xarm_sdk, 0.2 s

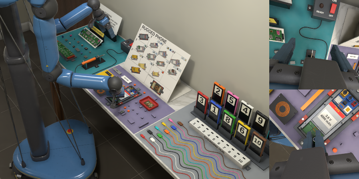R 375 -199 835, 5 50 -86, 99 -11 0, 10. L 402 269 967, 34 6 -94, 45 -89 11, 94. Base. Camera 189 -1775 2235, 14 75 -65, 98 -18 0
right.set_servo_cartesian([375.1, -199.4, 835.0, -179.8, -30.2, 83.4])
right.set_gripper_position(92)
left.set_servo_cartesian([401.6, 269.2, 967.4, 173.5, -18.9, 28.9])
left.set_gripper_position(850)
base.move(0.0, 0.0, 0.0)

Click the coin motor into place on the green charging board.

right.set_servo_cartesian([375.2, -199.4, 831.7, -179.8, -30.1, 83.3])
right.set_gripper_position(0)
base.move(0.2, -0.1, 0.0)
